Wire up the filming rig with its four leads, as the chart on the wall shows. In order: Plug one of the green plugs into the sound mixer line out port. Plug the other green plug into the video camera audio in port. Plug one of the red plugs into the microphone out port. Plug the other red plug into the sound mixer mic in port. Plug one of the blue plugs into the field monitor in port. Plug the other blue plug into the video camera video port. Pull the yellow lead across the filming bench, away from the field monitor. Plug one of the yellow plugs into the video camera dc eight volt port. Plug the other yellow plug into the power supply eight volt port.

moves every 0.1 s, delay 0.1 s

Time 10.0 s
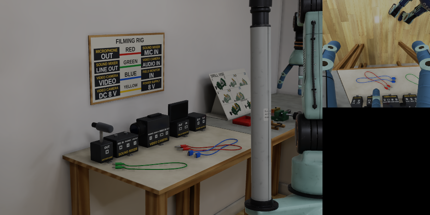C512 R636558650500600500404500473142t500418647i571541647m429541647e616482567

hold
B502499502
B507495506
B515491512
B522486518
B529482524
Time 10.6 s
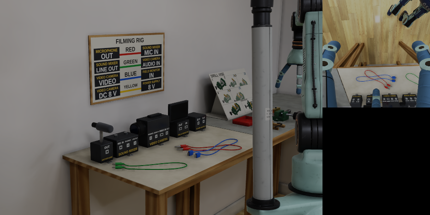C512 R634557655500600500405500470142t500418647i571541647m429541647e617482570

B535478529
B541475534
B547472538
B551470541
B555468544
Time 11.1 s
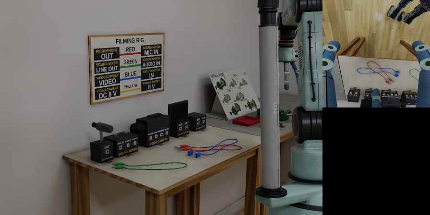C512 R627558682500600500409500459142t500418647i571541647m429541647e620482593

B557467546
B558466548
B558466548
B558466547
B558467547
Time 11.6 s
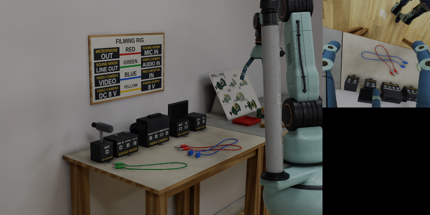C512 R611558718500600500418500443142t500418647i571541647m429541647e620482629

B555468545
B550470541
B547472539
B542475534
B536478530
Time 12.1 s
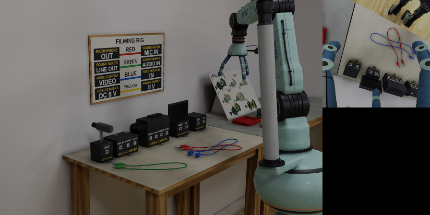C512 R591558748500600500428500430142t500418647i571541647m429541647e614482662

B530482525
B523486520
B516490514
B509494508
hold
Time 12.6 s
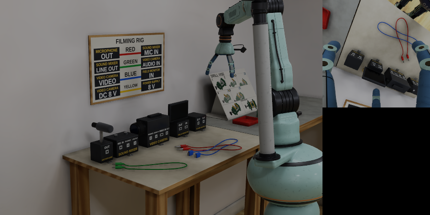C512 R579558761500600499434500425142t500418647i571541647m429541647e609482679

hold
hold
hold
hold
hold
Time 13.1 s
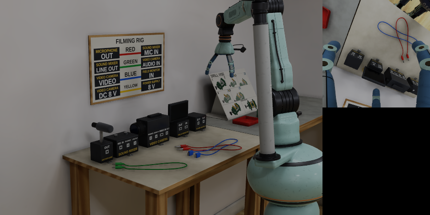C512 R579558760500600500434500425142t500418647i571541647m429541647e608482680

hold
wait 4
R495500495t500503500i497498500m503498500
R489501490500501500500t500512500i490494500m510494500
R480504481501503500500i490494500m510494500
R472508473501504501500t500510499i491495499m509495499
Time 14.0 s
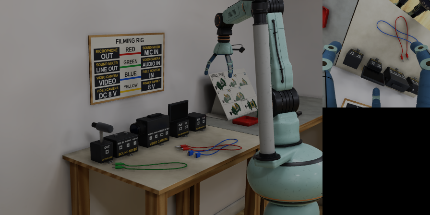C512 R577558759500600500434500425137t500423647i566538647m434538647e608481678

R469511470501505501500t500506500i491495500m509495500
R468513470500506502500t500505500i490495500m510495500
R469515471500506502500t500505500i490494500m510494500
R469516471501506502500t500507500i490494500m510494500
R470516472501506502500t500508500i490494500m510494500
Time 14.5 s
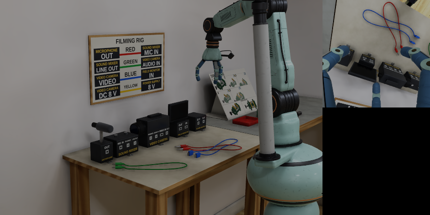C512 R560564743499600502426500432104t500436647i550529647m450529647e610480672

R470516472501506502500t500508500i490494499m510494499
R470517471501507501500t500508500i490494495m510494495
R469517471501507501500t500509500i490494490m510494490
R470516472501507502500t500509500i489494488m511494488
R470517471501507502500t500511495i490494491m510494491
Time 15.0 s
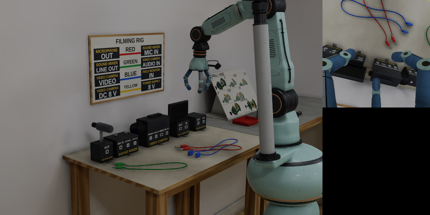C512 R545572728498600505419501441074t500448647i536521644m464521644e608480672

R470516472501507502500t500512490i491495495m510495495
R469516471501508502500t500512488i491495498m509495498
R469517471501508502500t500512491i495497500m505497500
R470517472501507501500t500509495i496497500m504497500
R470516472501507501500t500507498i497498500
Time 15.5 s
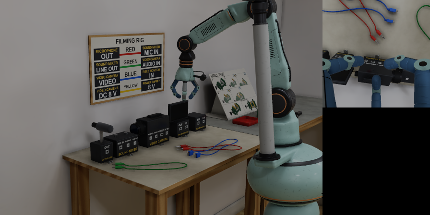C512 R527583711496600509411500455036t500468634i520512633m480512633e601482674

R469516471502508502500t500505500
R470516471502507502500t500504500
R470517471501507501500
R470516472501507501500t500504498i496498498m504498498
R469517472501507501500t500503500i500501500m501500500
